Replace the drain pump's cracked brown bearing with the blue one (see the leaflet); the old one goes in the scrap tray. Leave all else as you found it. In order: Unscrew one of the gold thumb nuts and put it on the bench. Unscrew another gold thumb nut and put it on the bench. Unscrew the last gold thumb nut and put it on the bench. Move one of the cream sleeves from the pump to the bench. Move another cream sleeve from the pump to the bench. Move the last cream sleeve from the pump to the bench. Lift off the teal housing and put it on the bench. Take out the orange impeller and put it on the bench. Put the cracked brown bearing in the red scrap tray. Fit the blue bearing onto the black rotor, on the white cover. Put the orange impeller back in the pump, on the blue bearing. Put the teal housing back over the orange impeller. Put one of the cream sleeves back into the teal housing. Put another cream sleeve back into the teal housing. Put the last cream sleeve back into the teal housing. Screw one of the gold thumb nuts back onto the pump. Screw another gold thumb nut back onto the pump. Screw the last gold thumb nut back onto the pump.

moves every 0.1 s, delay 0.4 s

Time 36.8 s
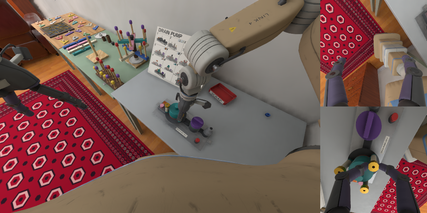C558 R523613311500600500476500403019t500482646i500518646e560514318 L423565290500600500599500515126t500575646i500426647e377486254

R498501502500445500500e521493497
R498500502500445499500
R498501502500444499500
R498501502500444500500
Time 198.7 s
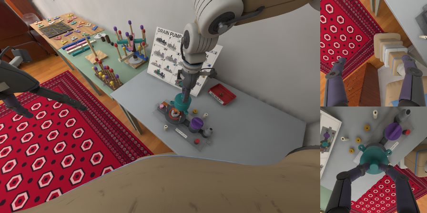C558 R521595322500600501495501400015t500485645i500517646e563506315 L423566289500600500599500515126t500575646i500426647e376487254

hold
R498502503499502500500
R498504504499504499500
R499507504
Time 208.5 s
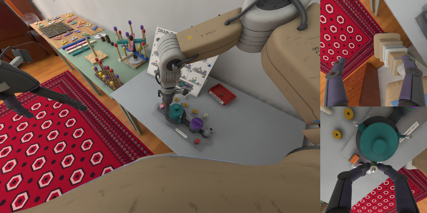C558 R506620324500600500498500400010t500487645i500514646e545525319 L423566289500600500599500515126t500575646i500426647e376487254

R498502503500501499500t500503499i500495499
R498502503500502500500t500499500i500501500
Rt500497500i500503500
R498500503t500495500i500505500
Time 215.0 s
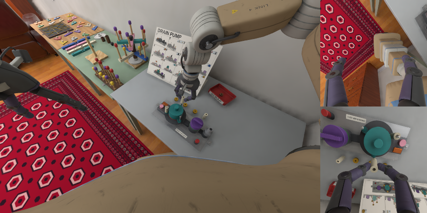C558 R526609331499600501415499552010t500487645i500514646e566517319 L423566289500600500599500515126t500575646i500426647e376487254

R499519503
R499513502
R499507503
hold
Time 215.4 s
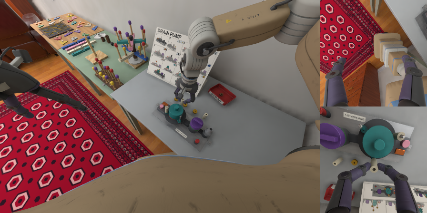C558 R526616331499600501415499552010t500487645i500514646e565523321 L423566289500600500599500515126t500575646i500426647e376487254

hold
hold
R498501503500499500500t500506498i500491497
R498501503500498500500t500501500i500499500
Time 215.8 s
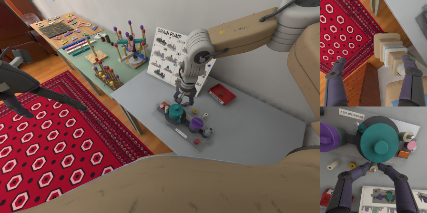C558 R526621331499600501415499552010t500487645i500514646e565525321 L423566289500600500599500515126t500575646i500426647e376487254

Rt500498500i500502500
R499499502t500496500i500504500
R499490502t500488500i500510500e525489495
R499480502500498499500t500485500i500514500e526481493
R503475501500490499500t500489500i500510500
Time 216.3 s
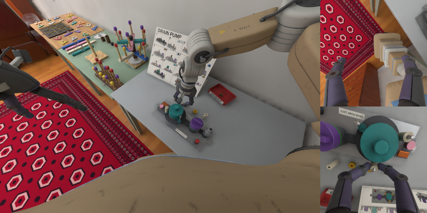C558 R526620331499600501414499551012t500486646i500515646e565525321 L423566289500600500599500515126t500575646i500426647e376487254

R509476500499479499500
R517485497499464499500t500499500
R523497495500452499500
R526503494500445499500e549494487
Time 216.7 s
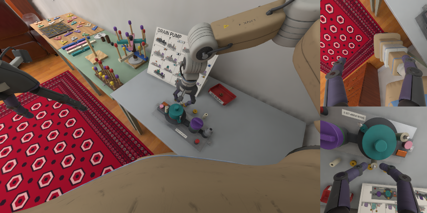C558 R527614331499600501412499548036t500473646i500526646e567519319 L423566289500600500599500515126t500575646i500426647e376487253

R526507494499445499500e547496486
R526510494499445499500e546500485
R526512493500445499500
R526514493500445499500e551513484
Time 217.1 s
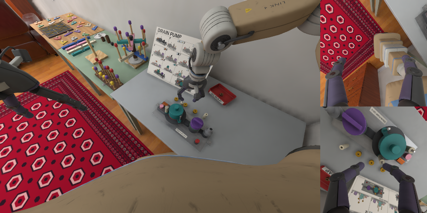C558 R535609328499600501400499492041t500471646i500529646e576514317 L423566289500600500599500515126t500575646i500426647e376487254

R526517493500445499500e549521484
R526522494500446499500e551526482
R523525495500451499500e546529482
R516524497500465499500e539528483
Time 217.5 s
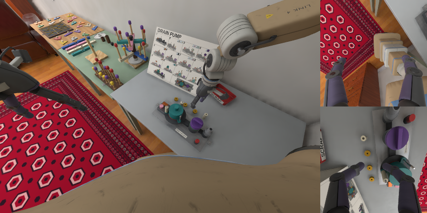C558 R547613324499600500438500421041t500471646i500529646e586515314 L423566289500600500599500515126t500575646i500426647e376487254

R508520499500480499500e531522485
R502512501500492499500
hold
R499501502
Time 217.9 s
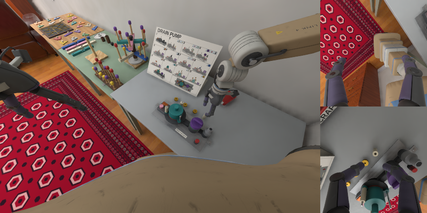C558 R558622321499600499508499400041t500471646i500529646e596525312 L423566289500600500599500515126t500575646i500426647e375487254

hold
R499502502t500505500i500495500
R498506502
R498510502t500505500
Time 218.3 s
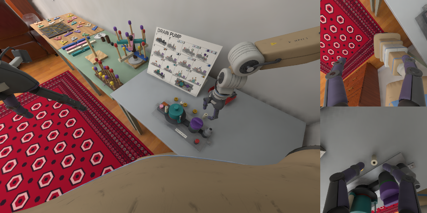C558 R559626320500600500520499402041t500471646i500529646e596528312 L423566289500600500599500515126t500575646i500426647e375487253

R499512501t500505500i500495500
R499513501t500505500i500496500
R499513501501500500500t500505500i500496500
R499511501t500505500i500496500
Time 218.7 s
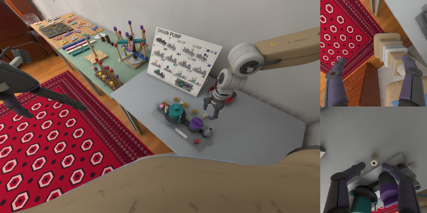C558 R559628320500600500519500402033t500475646i500525646e596529313 L423566289500600500599500515126t500575646i500426647e376487254

R499507502t500505500i500496500
Rt500505500i500496500
Rt500505500i500496500
Rt500505500i500496500
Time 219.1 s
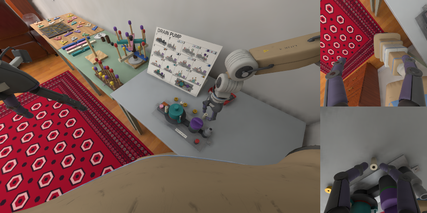C558 R560633320500600500519500402023t500481646i500520646e596532313 L423566289500600500599500515126t500575646i500426647e376487254

Rt500502499i500497499
R498499502t500506497i500490496
R498491501t500510495i500483493
R496481501500502500500t500512495i500481492
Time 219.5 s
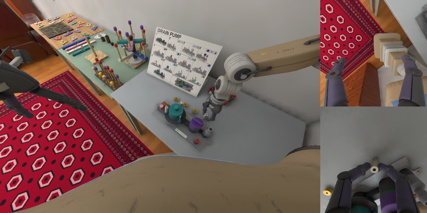C558 R560634320500600501519500402014t500486646i500517647e596533313 L423566289500600500599500515126t500575646i500426647e376487254

R491470500499507500500t500512495
R485463498499512500500
R476461496500520500500e511476489
R469463495500527500500
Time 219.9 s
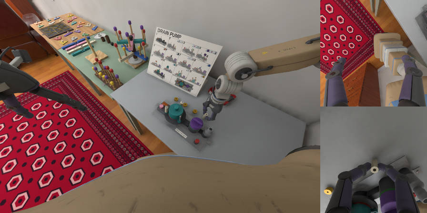C558 R560631320500600501519501402011t500488645i500515646e596530312 L423566289500600500599500515126t500575646i500426647e375487253

R465466494499532500500
R462470493499535500500
R459474493499538500500
R458478493499540500500e489477495
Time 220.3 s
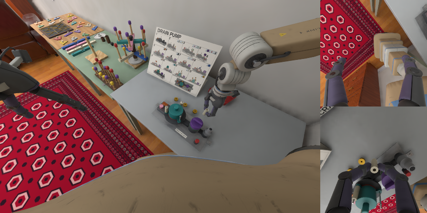C558 R553615318500600501496501400010t500488645i500515646e591519313 L423566289500600500599500515126t500575646i500426647e375487254

R459484493499539500500e488478494
R462491493499536501500e492488496
R472501496499527501500
R483507499500516500500
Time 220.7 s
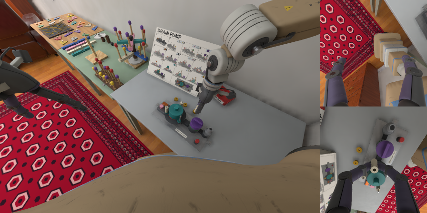C558 R536602314500600501446501416010t500488645i500515646e575509315 L423566289500600500599500515126t500575646i500426647e376487254

R492507501500507500500
hold
hold
hold
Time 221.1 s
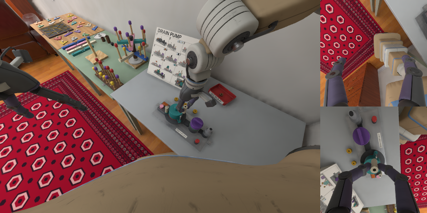C558 R523599310500600500414500449010t500488645i500515646e564507316 L423566289500600500599500515126t500575646i500426647e376487254

R498506503500500500500
R499511503
R500513503
R500513503
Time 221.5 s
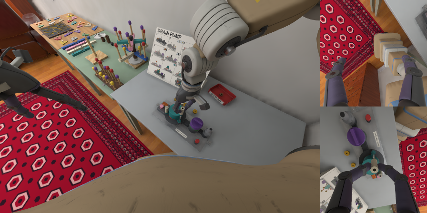C558 R522600310500600500412500452010t500488645i500515646e563508316 L423566289500600500599500515126t500575646i500426647e376487254

R499512503
R499510503
R498509503
R498509503
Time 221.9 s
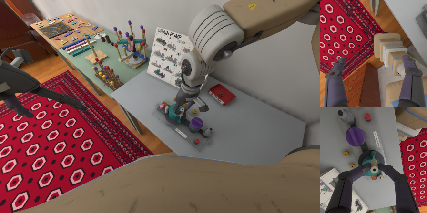C558 R522604310500600500412500452010t500488645i500515646e563511317 L423566289500600500599500515126t500575646i500426647e376487254

hold
hold
hold
R498510502
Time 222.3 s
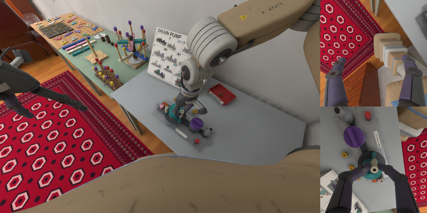C558 R522608310500600500412500452010t500488645i500515646e562514318 L423566289500600500599500515126t500575646i500426647e376487254

R498520502
R499525503
R499524503
R498519502
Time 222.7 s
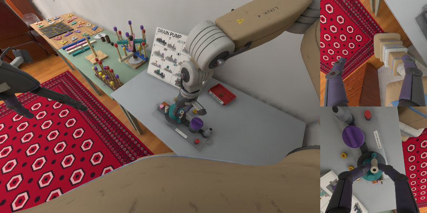C558 R522609310500600500412500452010t500488645i500515646e562515319 L423566289500600500599500515126t500575646i500426647e376487254

R499512502
R499507503
hold
hold
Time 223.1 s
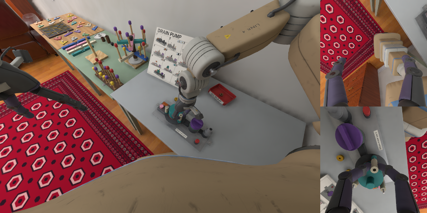C558 R522619310500600500412500452010t500488645i500515646e561522321 L423566289500600500599500515126t500575646i500426647e376487254

hold
R498501502499499500500t500506498i500491497
R498501502499498500500t500501500i500499500
Rt500498500i500502500
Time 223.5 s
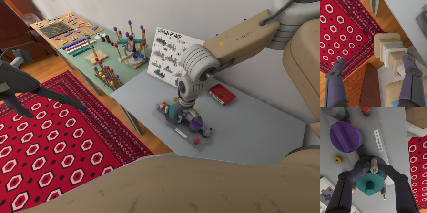C558 R523621310500600500412500452010t500488645i500515646e561524321 L423566289500600500599500515126t500575646i500426647e376487254

R499499503t500496500i500504500
R499490503t500488500i500510500
R498480504500499499500t500480500i500518500e524481494
R498473508500494499500t500484500i500513500e527475492
R498472515500486499500t500492500
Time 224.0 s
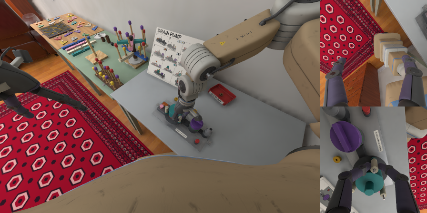C558 R522621310499600499413499451014t500486646i500517646e561523321 L423566289500600500599500515126t500575646i500426647e376487254

R498477530500470500500
R498485543500455500500
R499494550500448499500
R498503551501447499500e514495497
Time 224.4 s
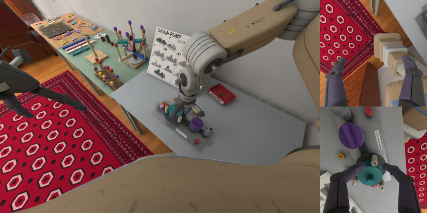C558 R523611312500600500416500445047t500467646i500532647e563514319 L423566289500600500599500515126t500575646i500426647e376487254

R498513550501447500500e508499499
R499521550501448500500e506509503
R500531544501455499500e508524508
R500542538501461499500e509535510
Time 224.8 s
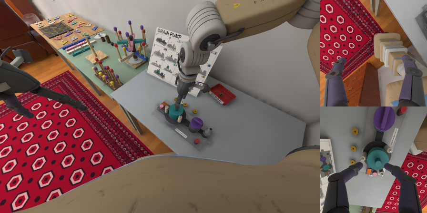C558 R522605329500600499466499406049t500467646i500532646e561511317 L423566289500600500599500515126t500575646i500426647e376487254

R500548528501473499500e512537509
R500548519501483500500e515535507
R499539511501491500500e518525505
R499529505e522518505
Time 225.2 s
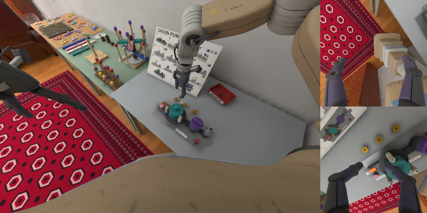C558 R522615347500600499536499407049t500467646i500532646e553522320 L423566289500600500599500515126t500575646i500426647e376487254

R499518503501499499500
hold
hold
hold
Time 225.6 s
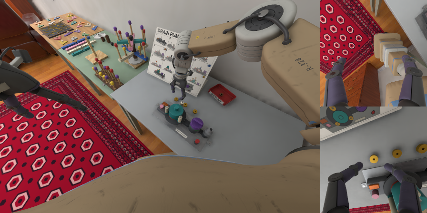C558 R522631353499600499556500417049t500467646i500532646e549535321 L423566289500600500599500515126t500575646i500426647e376487253

hold
hold
hold
hold
R499508503t500505500i500495500
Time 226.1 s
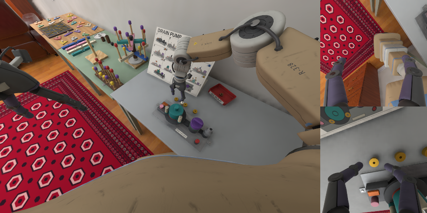C558 R522634353500600500557500418049t500467646i500532646e549536321 L423566289500600500599500515126t500575646i500426647e376487253

R499513503
R499514503500499499500t500505500i500495500
R499513503t500505500i500495500
R499509503t500505500i500495500
Rt500505500i500495500
Rt500505500i500495500
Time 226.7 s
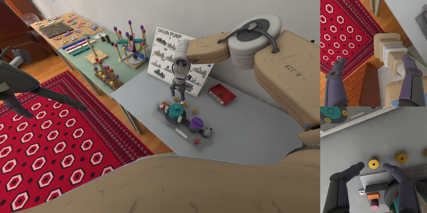C558 R522637353500600500557500418040t500472646i500528646e548538321 L423566289500600500599500515126t500575646i500426647e376487253

Rt500505500i500495500
Rt500505500i500495500
Rt500505500i500495500
Rt500501500i500499500
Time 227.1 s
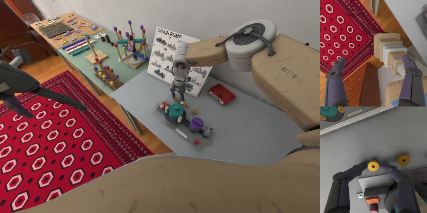C558 R523639352500600500557500418028t500478646i500523646e548540321 L423566289500600500599500515126t500575646i500426647e376487253

R499501503499499500500t500506498i500491497
R498492502499497500500t500512495i500482493
R497480500500491500500t500517492i500476489
R492471493500475499500t500516493i500477490
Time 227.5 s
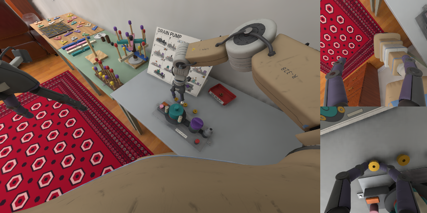C558 R523639352500600500557500418021t500482647i500520647e548539321 L423566289500600500599500515126t500575646i500426647e376487253

R487466485500458499500t500516493i500476490e527466500
R485467481499449499500e526466498
R484468480499445500500
R484472480499444500500
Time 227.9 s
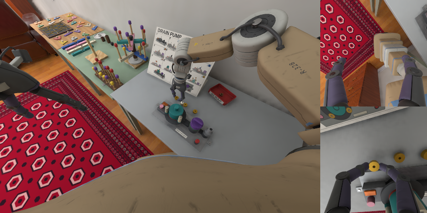C558 R521630350500600500572500430018t500483646i500518646e550532321 L423566289500600500599500515126t500575646i500426647e376487253

R485475480499444499500
R485477480499445499500
R484478480499444499500
R484480479499443500500
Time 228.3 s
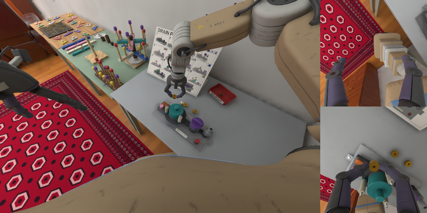C558 R515616340500600501600500504018t500483646i500518646e550518319 L423566289500600500599500515126t500575646i500426647e376487253

R485485481499447500500
R488494485499456499500
R490502491500468499500
R494504497499484500500
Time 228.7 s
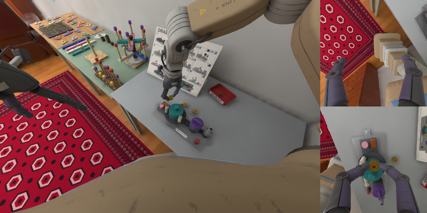C558 R509606330500600500564500577018t500483646i500518646e546507314 L423566289500600500599500515126t500575646i500426647e376487254

hold
hold
hold
hold
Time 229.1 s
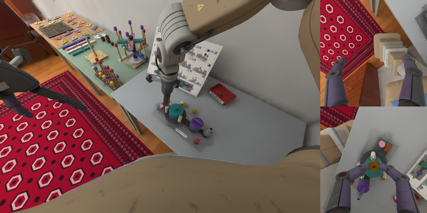C558 R506604324500600500521500598018t500483646i500518646e543503311 L423566289500600500599500515126t500575646i500426647e376487254

R498501504
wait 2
R499508504501492499500
R499514504501485499500
R498515503500483500500
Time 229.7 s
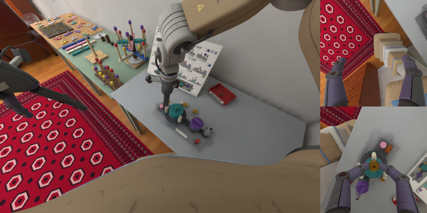C558 R506604324500600499521501598018t500483646i500518646e543503311 L423566289500600500599500515126t500575646i500426647e376487254

R498515503500484500500
R499513504501490500500
R499511504500496500500
R499509503
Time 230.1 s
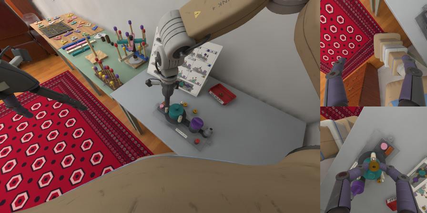C558 R506608324500600500503500600018t500483646i500518646e542505312 L423566289500600500599500515126t500575646i500426647e376487254

R498508503
R498506503
hold
R499503504
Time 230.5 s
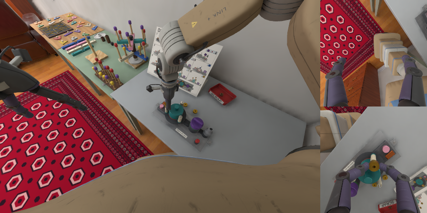C558 R506612324500600500494500600018t500483646i500518646e541508313 L423566289500600500599500515126t500575646i500426647e376487254

hold
R499503504500502499500
R498503504500509499500
R498503504500518499500
R499503504500535500500
R498503504501550500500e526500507
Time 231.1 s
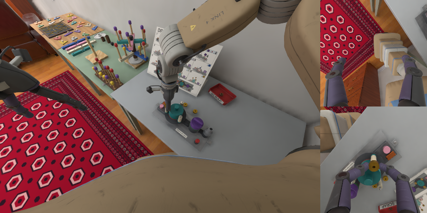C558 R506613324500600500494500600018t500483646i500518646e541509314 L423566289500600500599500515126t500575646i500426647e376487254

R498503504501557500500
R498503504500559500500
R498503504500558500500
R498503504500559500500
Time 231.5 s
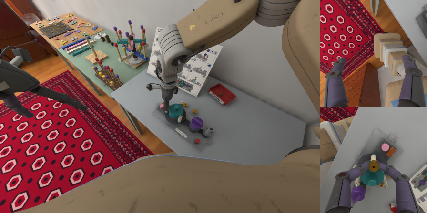C558 R506613324500600500532500595018t500483646i500518646e542511315 L423566290500600500599500515126t500575646i500426647e376487254

R498503504500559500500
R498503504500559500500
R498503504500558500500e526504506
R498503504500558500500
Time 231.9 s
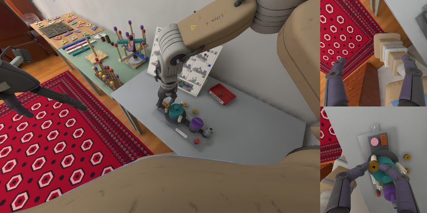C558 R506614324500600500593500538018t500483646i500518646e544515317 L423566290500600500599500515126t500575646i500426647e376487254

R498503504500559500500
R498503504500559500500
R498503504500559500500
R498503504500559500500e526503505
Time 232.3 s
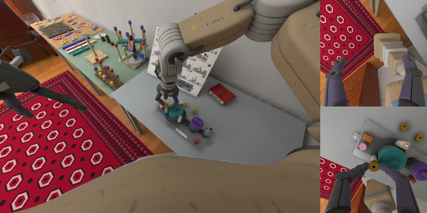C558 R506614324500600501589500454018t500483646i500518646e546519318 L423566289500600500599500515126t500575646i500426647e376487254

R498503504500559500500e523497503
R498503504500559500500e525500504
R498503504500559500500e525500504
R498503504500558500500e525500504
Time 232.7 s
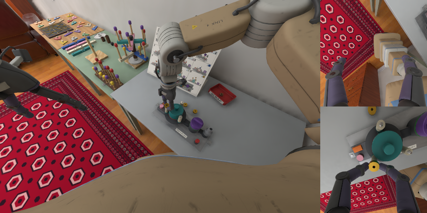C558 R506614325500600500523501403018t500483645i500518646e547522319 L423566289500600500599500515126t500575646i500426647e376487254

R498503504500559500500e524497503
R498503504500559500500e526500504
R498503504500559500500e524496503
R498503504500559500500e524496503
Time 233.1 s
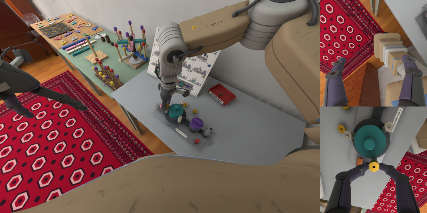C558 R506614325500600501440501420018t500483645i500518646e547523320 L423566289500600500599500515126t500575646i500426647e376487254

R498503504500559500500e526499504
R498503504500559500500e526499504
R498503504500560500500e525501504
R498503504500555500500
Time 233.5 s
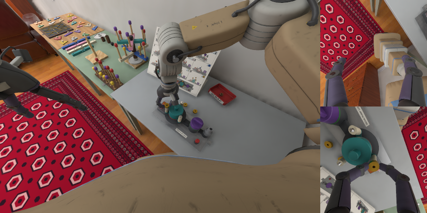C558 R506614325500600501400500493018t500483645i500518646e547522319 L423566290500600500599500515126t500575646i500426647e376487254

R498503504500534500500
R499503504500514500500
hold
hold
